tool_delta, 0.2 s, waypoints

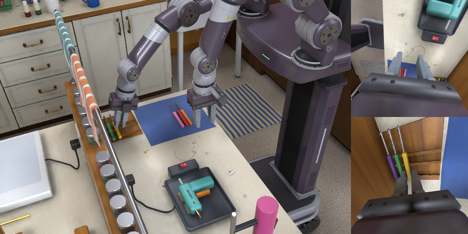R -248 930 1083, -27 96 -10, 89 28 36, 15. L 56 812 945, 1 100 0, -93 1 -38, 40. Base. Camera 1780, -3 64 77, 100 4 0

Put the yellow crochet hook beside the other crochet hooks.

R500497513501500500499 L500500500500500500500 B500500500
